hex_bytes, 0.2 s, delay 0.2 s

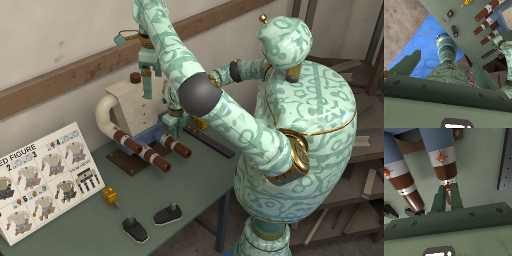R -42 1098 1359, 0 100 0, 69 0 72, 11. L -94 612 991, 0 100 0, 17 0 99, 110. Base. Camera 1268, 1 61 79, 100 -2 0

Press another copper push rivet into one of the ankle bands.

805801837800800800F19800800800800800800000800800800
